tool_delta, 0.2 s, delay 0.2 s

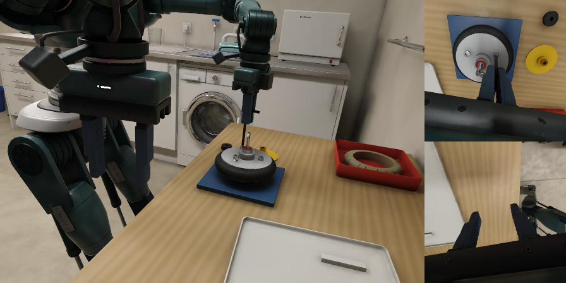R -101 179 322, -2 100 0, -98 -1 19, 49. L 99 219 685, -1 100 -1, 50 1 87, 5. Base. Camera 371, 2 38 92, 100 -6 0

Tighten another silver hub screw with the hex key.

R500500500 L502503499500500393495 B500500500
